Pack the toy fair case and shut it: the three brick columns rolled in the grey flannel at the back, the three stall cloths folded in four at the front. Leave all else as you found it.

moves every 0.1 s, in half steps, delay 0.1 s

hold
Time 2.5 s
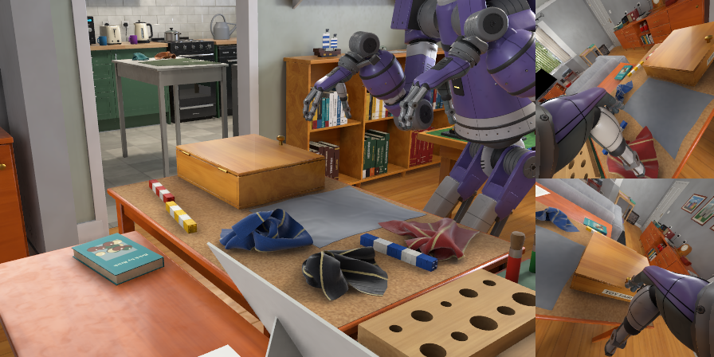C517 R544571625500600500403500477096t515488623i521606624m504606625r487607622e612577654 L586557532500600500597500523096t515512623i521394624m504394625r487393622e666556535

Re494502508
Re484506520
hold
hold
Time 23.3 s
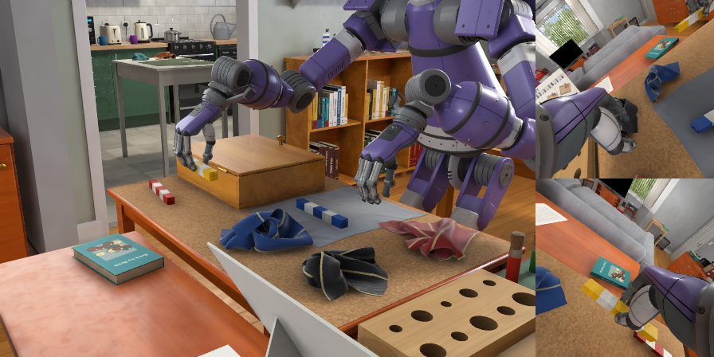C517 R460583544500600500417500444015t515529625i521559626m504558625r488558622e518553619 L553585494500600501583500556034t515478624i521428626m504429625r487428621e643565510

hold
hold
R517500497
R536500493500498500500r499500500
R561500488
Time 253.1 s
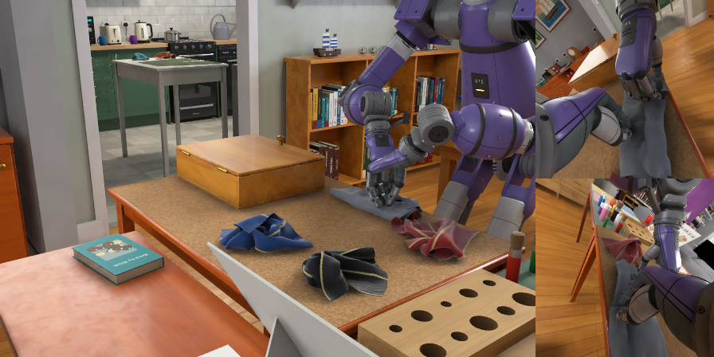C517 R573607567500600500499500400006t515536625i521557626m504558626r487560621e570566665 L568606542500600500581500441000t515460624i521447625m504446625r488451622e659562528

Rt500506500i500493499m500494500r500496500
Rt500507499i500493498m500494499r500495500
Rt500507499m500494500r500495500
Rt500504499i499494498m500494499r500495500
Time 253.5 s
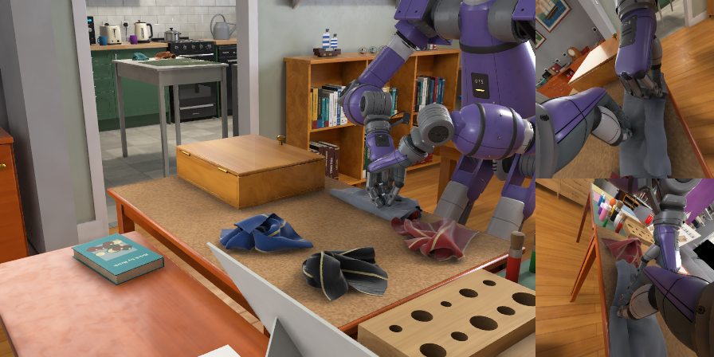C517 R573607567499600500499500400000t515540626i522552626m504553626r487555622e570566665 L568606542500600500581500441000t515460624i521447625m504446625r488451622e659562528

Rt500507498i499496499m500498499r500493500
Rt501518494i498490497m501496497
Rt503528489i498485494m501493496
Rt503531486i498482492m501492495
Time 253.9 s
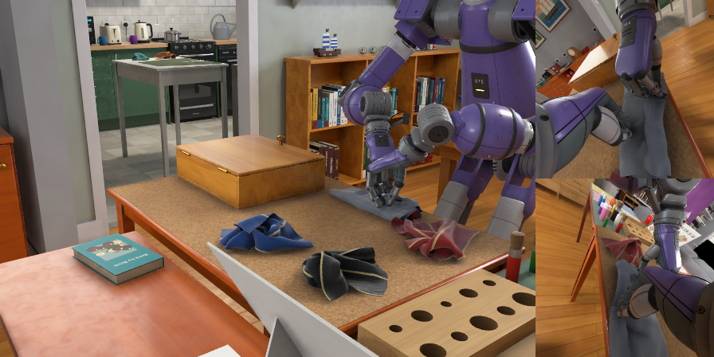C517 R573607567500600500499500400000t515540626i522552626m504552626r487548622e570566665 L568606542500600500581500441000t515461624i521447625m504446625r488451622e659562528

hold
Rm500491495
Rt504530487
hold
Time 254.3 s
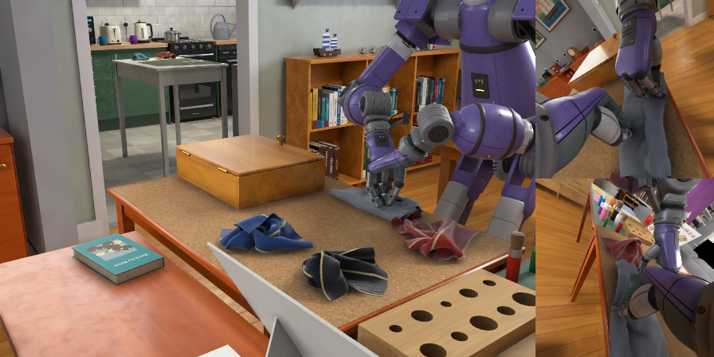C517 R573607567500600500499500400000t514541625i519552626m503551625r487547622e570566665 L568606542500600500581500441000t515461624i521447625m504446625r488451622e659562528

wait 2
R499498502500502500500
R501494503500506500500
R501492506500506500500
R504492505500506500500
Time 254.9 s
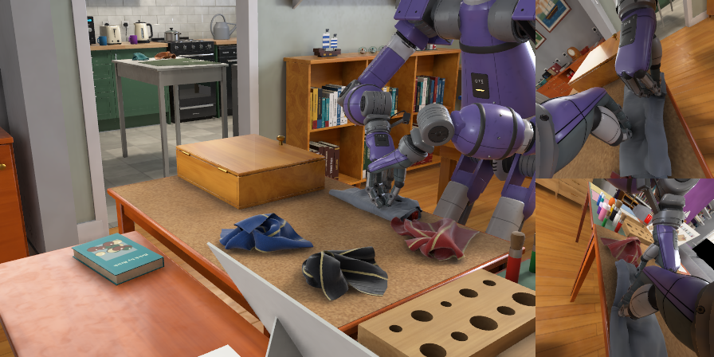C517 R573606568500600500496500400000t513541625i519552626m502551625r487547622e570566666 L568606542500600500581500441000t515461624i521447625m504446625r488451622e659562528

R504492505500506500500
R504492505500506500500
R501492506500506500500
R501492506500506500500
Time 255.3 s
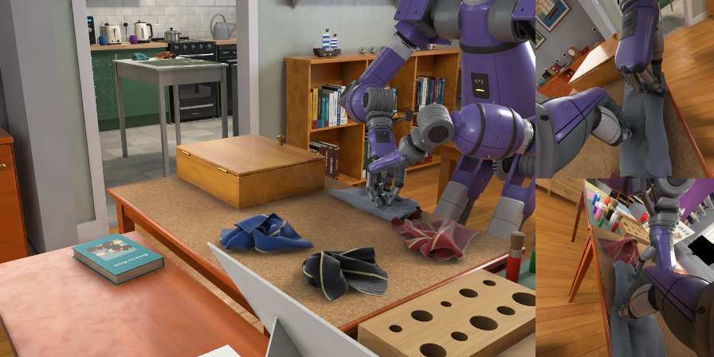C517 R574605569500600500492500400000t513541625i519552626m502551625r487547622e571567667 L568606542500600500581500441000t515460624i521447625m504446625r488451622e659562528

hold
R500498500500502500500
hold
hold
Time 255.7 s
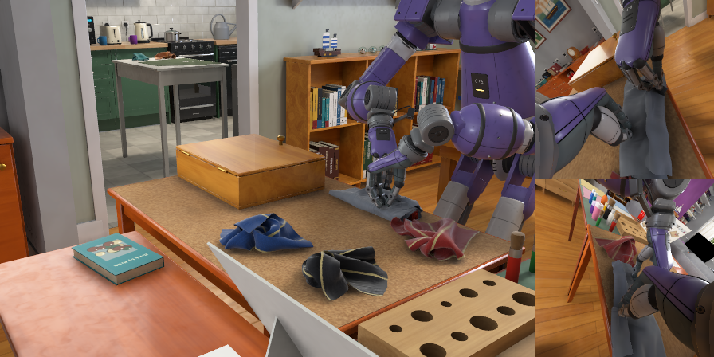C517 R574604569500600500490500401000t513541625i519552626m502551625r487547622e571567667 L568606542500600500581500441000t515460624i521447625m504446625r488451622e659562528

R502500501499504502500
R504498505497508505500
R507496507493512507500
R506496509491514511500
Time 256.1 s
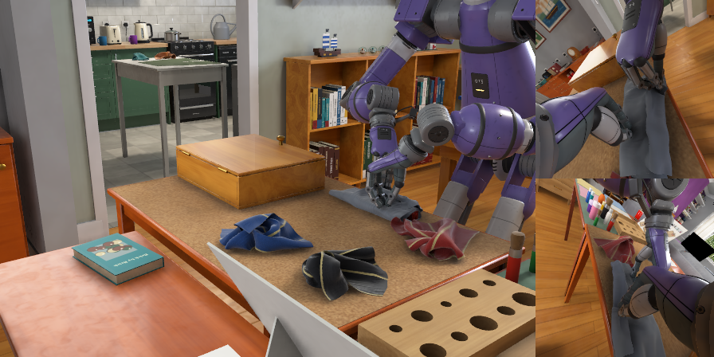C517 R575603570497600497485497401000t513541625i519552626m502551625r487547622e573568669 L568606542500600500581500441000t515460624i521447625m504446625r488451622e659562528

R506496509489516512500
R508498510489516512500
R508498510489516512500
R508496510489516512500
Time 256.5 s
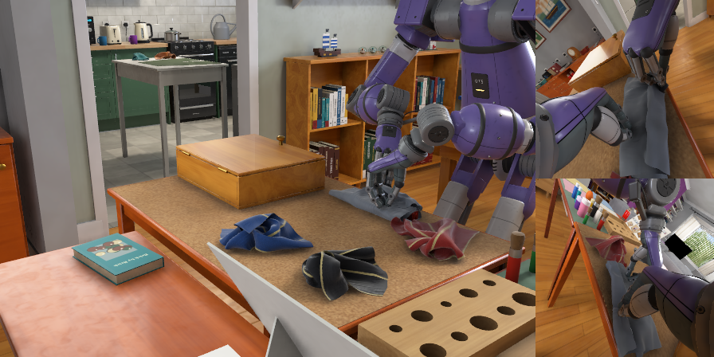C517 R576603572487599491474488404000t513541625i519552626m502551625r487547622e579572673 L568606542500600500581500441000t515460624i521447625m504446625r488451622e659562528

R508496510489516512500
R508498510489516512500
R509502508488516511500
R509504508488516511500e535512519
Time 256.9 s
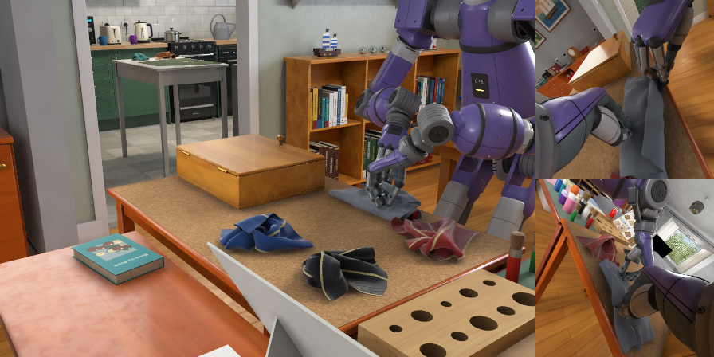C517 R577602574478596485465477409000t513541625i519552626m502551625r487547622e587575677 L568606542500600500581500441000t515460624i521447625m504446625r488451622e659562528

R508504510488514511500
R507504512486514510500
R508506510486514510500
R506506509486516510500
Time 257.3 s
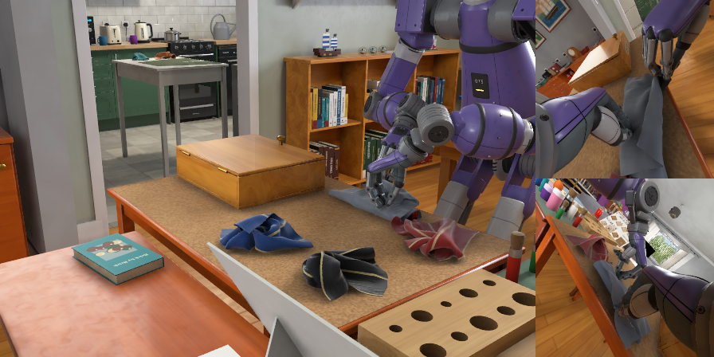C517 R578602576469593478458466416000t513541625i519552626m502551625r487547622e595577681 L568606542500600500581500441000t515461624i521447625m504446625r488451622e659562528

R508508510486516510500
R509506508486514510500
R506504506489512509500
R502504504493510507500
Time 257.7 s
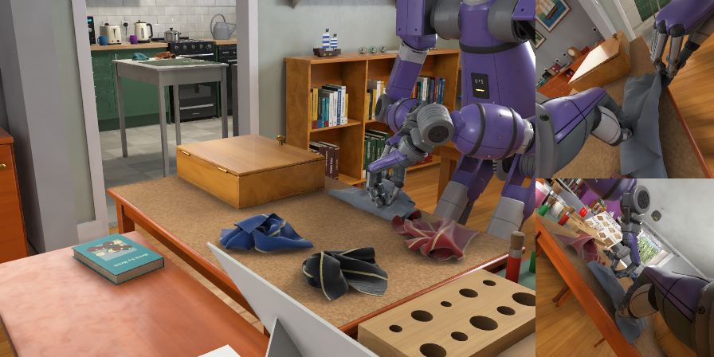C517 R580603577461588473452456424000t513541625i519552626m502551625r487547622e604578684 L568606542500600500581500441000t515461624i521447625m504446625r488451622e659562528

hold
R502502501
hold
R500500500
hold
L500500500500500500500
hold
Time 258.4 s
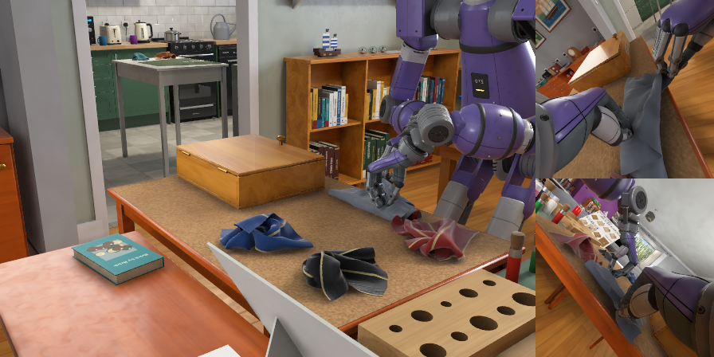C517 R580604577459587473451454426000t513541625i519552626m502551625r487547622e606579684 L568606542500600500581500441000t515461624i521447625m504446625r488451622e659562528

L503500499
L507498500
L512498503499500497500
L520498506
L525498509
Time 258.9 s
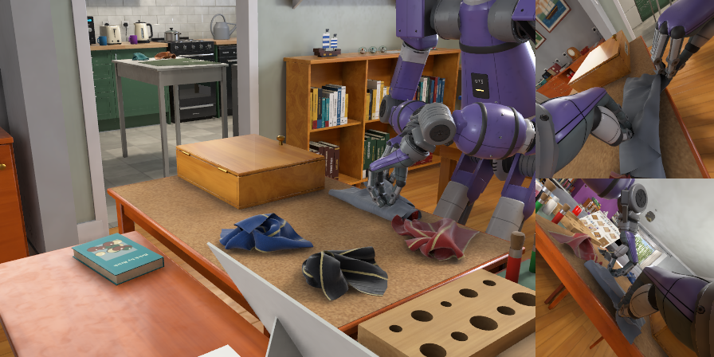C517 R580604577459587473451454426000t513541625i519552626m502551625r487547622e606579684 L570605542501600500581499441000t515461624i521446625m504446625r488451622e661562527

L528500509
L528500509
L529502510
L531502511
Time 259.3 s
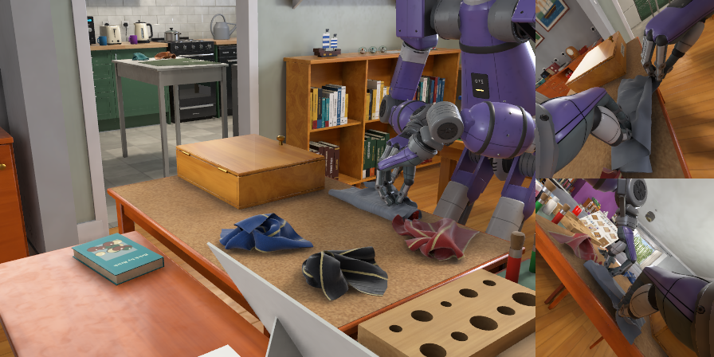C517 R580604577459587473451454426000t513541625i519552626m502551625r487547622e606579684 L575605544501600500581499441000t515461624i521446625m504446625r488451622e667562526

L531504511
L531504511
L529506510
L529506510
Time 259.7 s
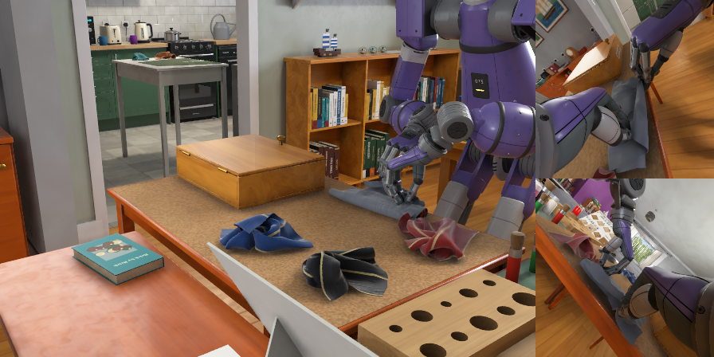C517 R580604577459587473451454426000t513541625i519552626m502551625r487547622e606579684 L582606547501600500581499441000t515460624i521446625m504446625r488451622e673562526

L530506513
L530506513
L530506513
L531506511
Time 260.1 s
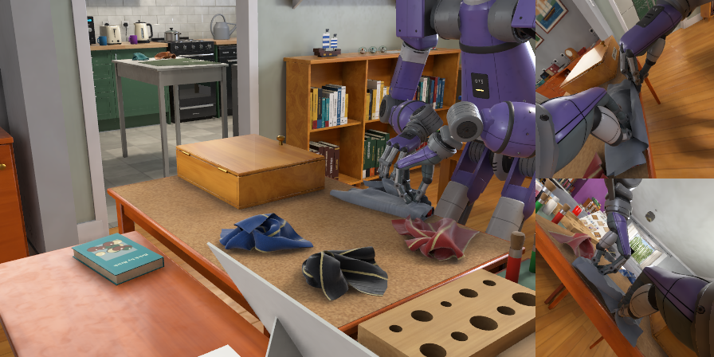C517 R580604577459587473451454426000t513541625i519552626m502551625r487547622e606578684 L587606549500600500581500441000t515460624i521446625m504447625r488451622e679562526

L532506514
L530506513
L524506511
L519506508
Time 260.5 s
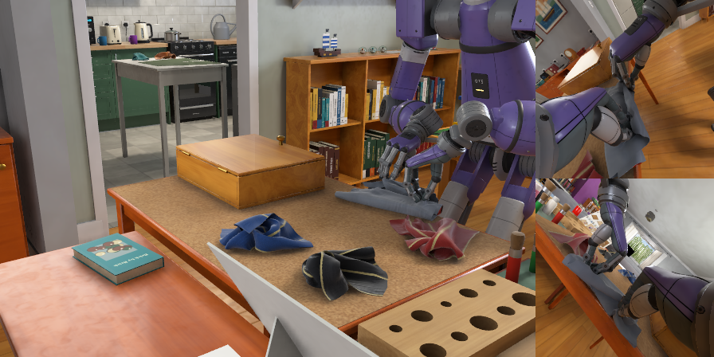C517 R580604577459587473451454426000t513541625i519552626m502551625r487547622e606579684 L593606552500600500581500441000t515460624i521445625m504447624r488451622e684561526

hold
hold
hold
L497504498
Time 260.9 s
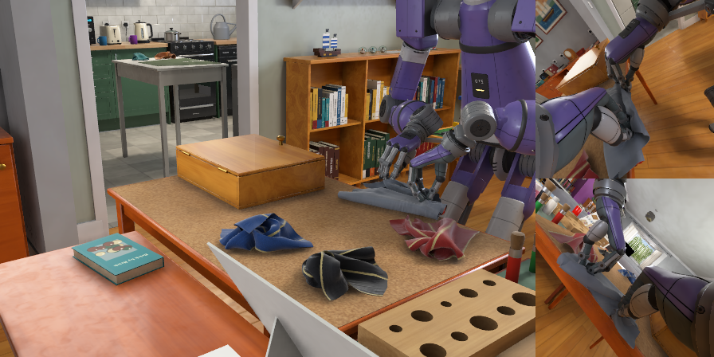C517 R580604577459587473451454426000t513541625i519552626m502551625r487547622e606579684 L595606552500600500581500441000t515460624i521445625m504448624r488451621e685560526

L492504497
L486504493m500498501
L482504491
L478504490
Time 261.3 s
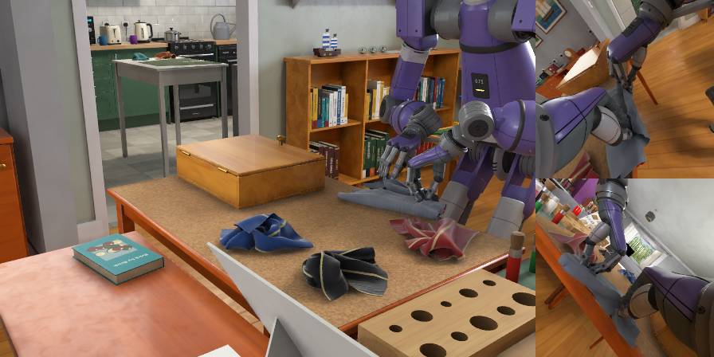C517 R580604577459587473451454426000t513541625i519552626m502551625r487547622e606579684 L593606551501600500581499441000t516460624i521447625m504448624r488451621e683561526

L478506490
L476506489
L476506489
R500500500498500499500 L477506487
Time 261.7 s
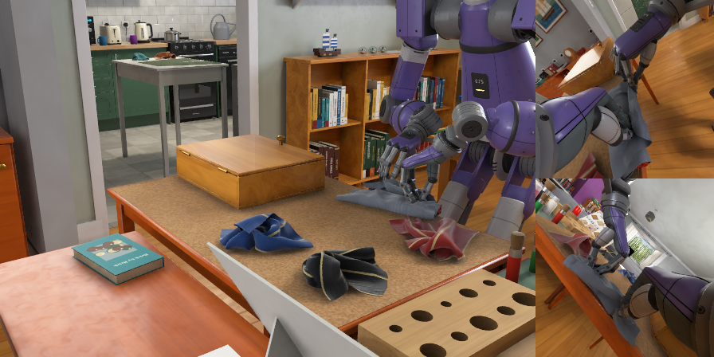C517 R580604577459587473451454426000t513541625i519552626m502551625r487547622e606579684 L589606550501600500581499441000t516461624i521447625m504447624r488451621e679562526

L476506489
L476506489
L478506490
L478506490
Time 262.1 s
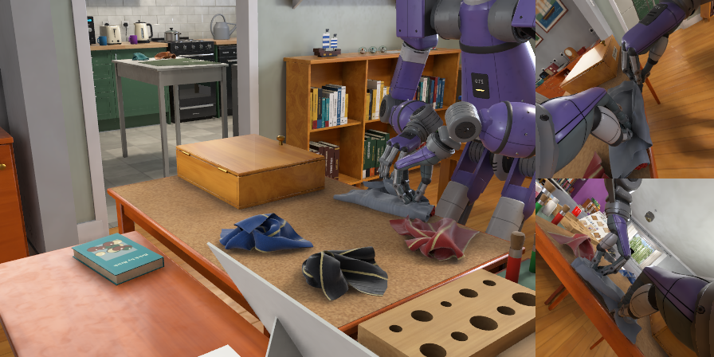C517 R580604577459587472451454426000t513541625i519552626m502551625r487547622e606578685 L584606548501600500581499441000t516461624i521448625m504447625r488451621e675562526

L477506492
L474506492
L476506493
L477506492
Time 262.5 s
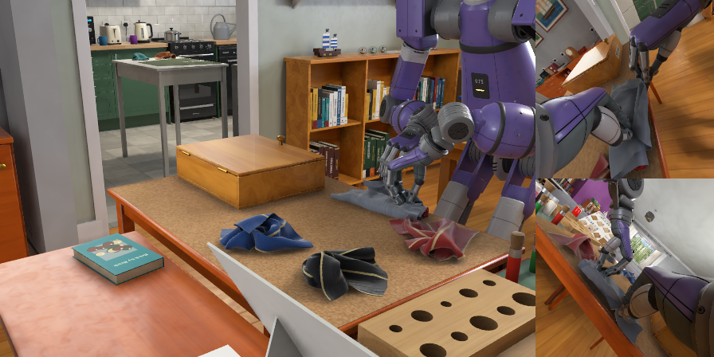C517 R580604577459587472451454426000t513541625i519552626m502551625r487547622e606578685 L580606546501600500581499441000t516461624i521448625m504447625r488451621e670562526

L477506492
L477506492
L477506492
L480506494
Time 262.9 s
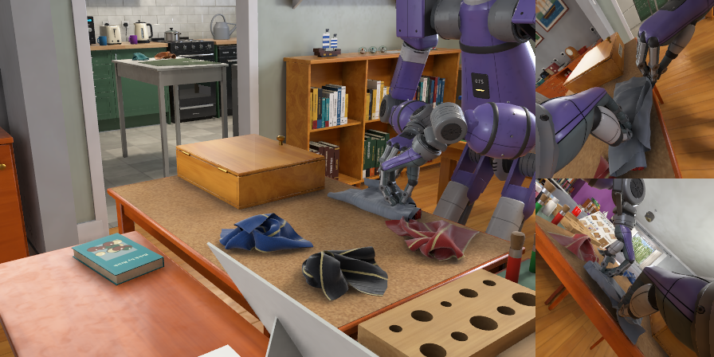C517 R580604577459587472451454426000t513541625i519552626m502551625r487547622e606578685 L575606545501600500581499441000t516461624i521448625m504447625r488451621e666562527

L486506496
L491506496
hold
hold
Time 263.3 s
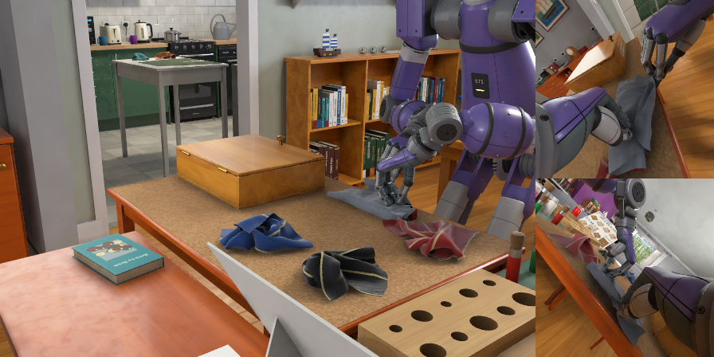C517 R580604577459587472451454426000t513541625i519552626m502551625r487547622e606578685 L574606544501600500581499441000t516461624i521448625m504447625r488451621e664562527

hold
R500512500
R502524501499500502500
R503528502
R503526502
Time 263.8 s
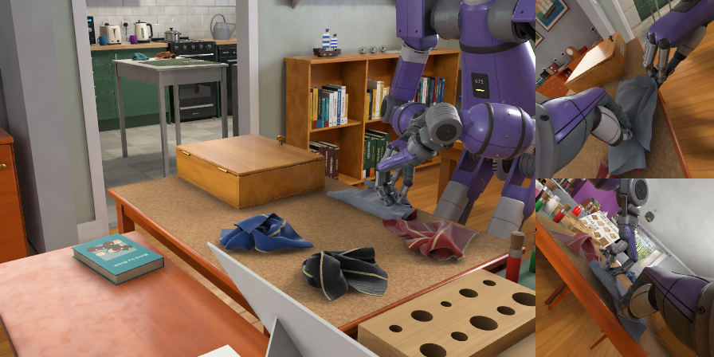C517 R580607578458587472452453426000t513541625i519552626m502551625r487547622e608578685 L574606544501600500581499441000t516461624i521447625m504447625r488451622e664562527

R502518501
hold
hold
hold
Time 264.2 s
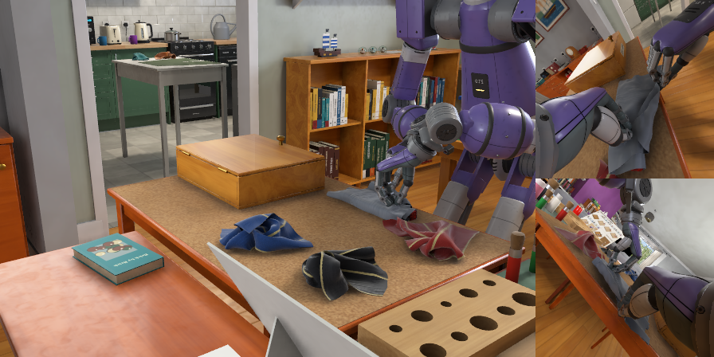C517 R581610578458586472452453426000t513541625i519552626m502551625r487547622e608578685 L574606544501600500581499441000t516461624i521447625m504447625r488451622e664562527

Rm502492496
Rt504520491i501489495m502497497r500504501
Rt502500497i502506500m501509499r499515501
Rt502485499i502515500m501513500r499519501
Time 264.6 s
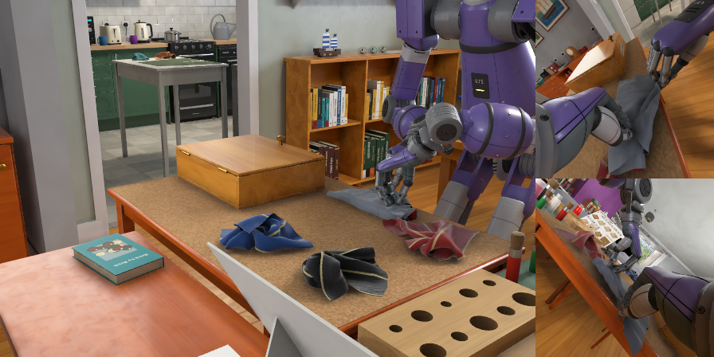C517 R581610578458586472452453426000t514542625i520553626m503553625r487552622e608578685 L574606544501600500581499441000t516461624i521448625m504447625r488451622e664562527

Rt501481499i501518500m501515500r500520501
Rt500482501i500514499m501513501r501511499
Rt500492500i500506499m500507500
hold
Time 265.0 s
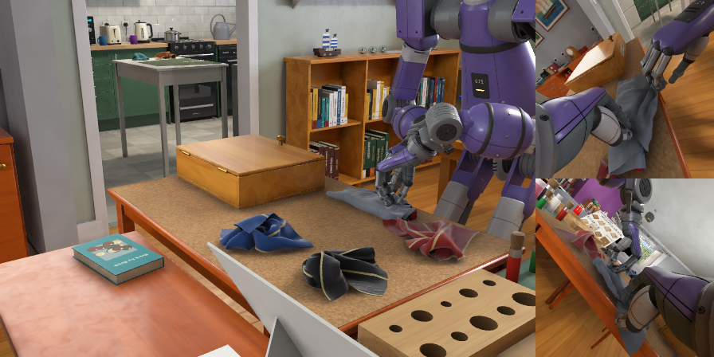C517 R581610578458586472452453426031t515523624i521570625m504570625r487570622e608578685 L574606544501600500581499441000t516461624i521447625m504447625r488451621e664562527

hold
hold
hold
hold
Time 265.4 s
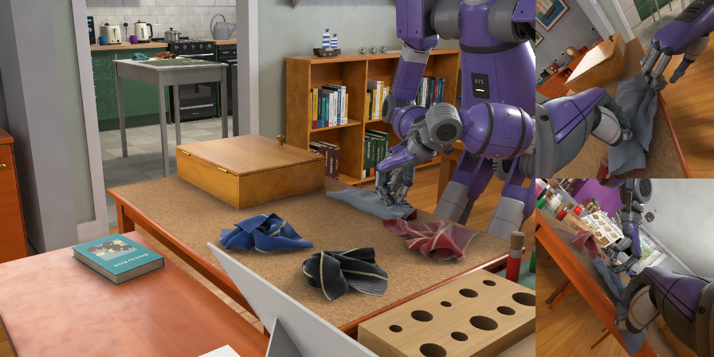C517 R581610578458586472452453426032t515523624i521570625m504570625r488570622e608578685 L574606544501600500581499441000t516461624i521447625m504447625r488451621e664562527

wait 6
R498500499
R497500498
hold
hold
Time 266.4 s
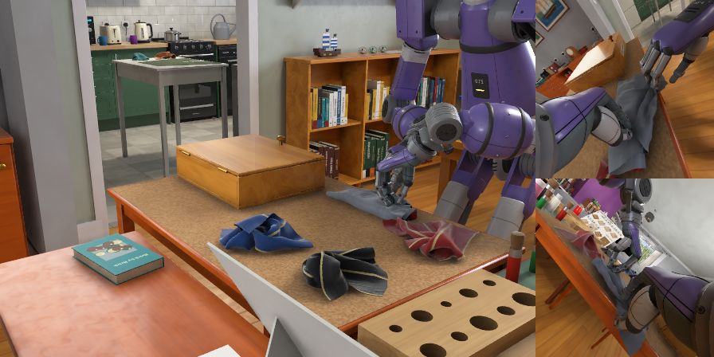C517 R580609578458586472452453426032t515523624i521570625m504570625r488570622e608579685 L574606544501600500581499441000t516461624i521447625m504447625r488451622e664562527

hold
R505500503
R510498507
R518496512
R522494514502500501500
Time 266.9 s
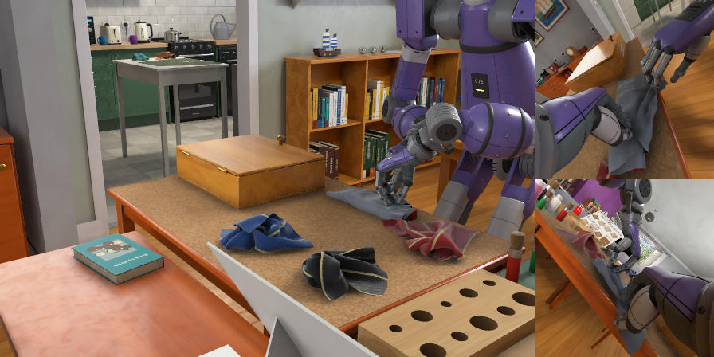C517 R582609578458586472452453426032t515523624i521570625m504570625r488570622e609578686 L574606544501600500581499441000t516461624i521447625m504447625r488451621e664562527

R522492514503498499500
R520488513
R518484509502498497500
R514482504505498496500e494498501
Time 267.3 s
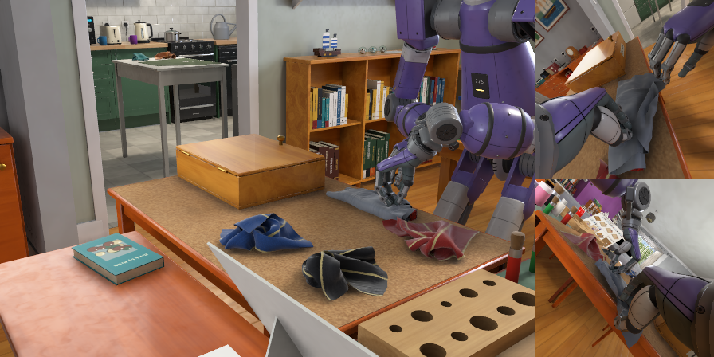C517 R586607582459587473452454425032t515523624i521570625m504570625r488570622e611577689 L574606544501600500581499441000t516461624i521447625m504447625r488451621e664562527

R511476502506498494500e489500495
R509474501507498493500 L498506499502500501500
R506478502507498493500
R504482501505498496500
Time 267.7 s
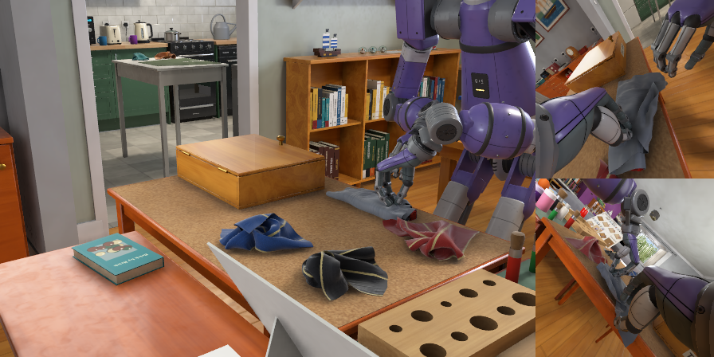C517 R589602582463590476451459423032t515523624i521570625m504570625r488570622e610578688 L574606544500600501581500441000t516461624i521447625m504447625r488451622e665562527

R503490499501498498500
hold
hold
hold
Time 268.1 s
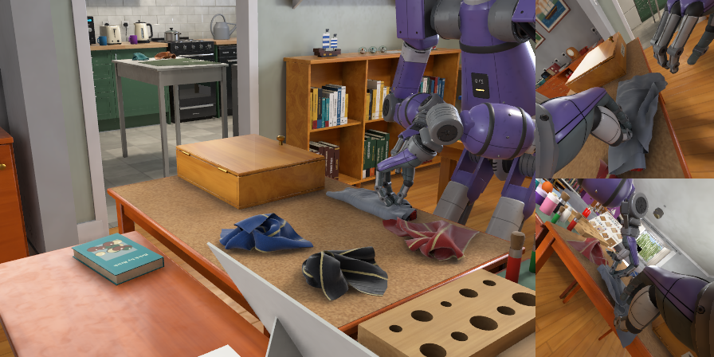C517 R589601582465591476452461422032t515523624i521570625m504570625r488570622e609578688 L574606544500600501581500441000t516461624i521447625m504447625r488451622e665562527

R495496497504496498500 L498500499t499502501i500496501m500497501r499497501
R493488496509490494500 L498490499t499512502i501487502m500487502r499490501
R490480493514482490500 L497478501497498501500t500522501i501477501m500479501r499474501
R489478491517478489500 L498468499t500523500i500477500m500477500r499472500
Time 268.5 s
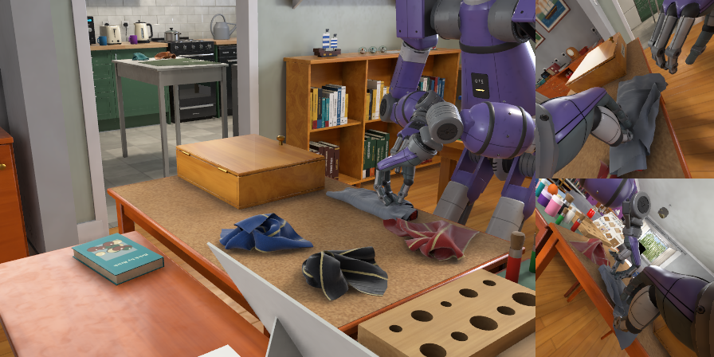C517 R588599582470593479456467416032t515523624i521570625m504570625r488570622e604578686 L574604544500600500581500441020t515471626i521436626m504435626r487440623e664562526

R489478488518476488500 L507466493t500516499r501479499
R489478483518474488500 L516466484500498500500
R490484476515472488500 L529470471500496500500
R490488469513472487500 L541472460500496500500
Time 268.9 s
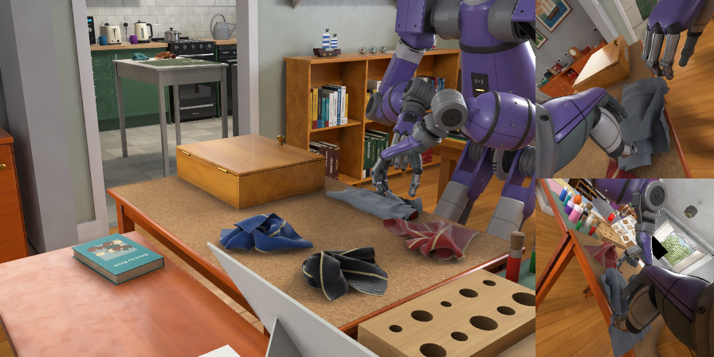C517 R586594579480597486470481407032t515523624i521570625m504570625r488570622e591576678 L577597541500600499582500443051t515486625i521420626m504420626r487419622e667559523

R488492463513472487500 L552474451500496500500
R488492461512472489500 L557476447500494500500
R490494462512472489500 L556478446500494500500
R488496463511472488500 L556478446501494498500
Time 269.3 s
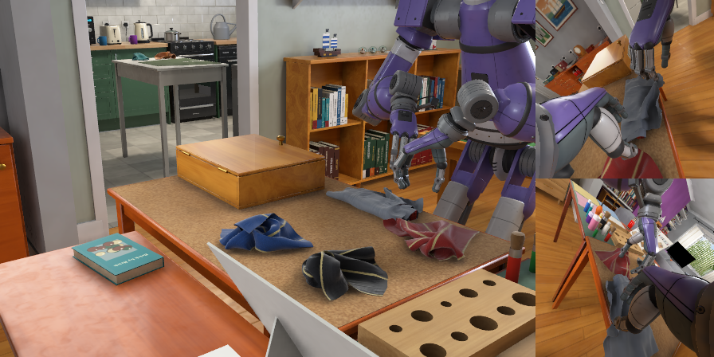C517 R585593571490599492489491401032t515523624i521570625m504570625r488570622e580573668 L588592530500600499584500446052t515487625i521420626m504420626r488419622e679553519

R488496461511472488500 L558476445501494498500
R489496459511470488500 L558478445500492500500
R494496455508470491500 L556482446500494500500
R497498450506470494500 L553486449500494500500
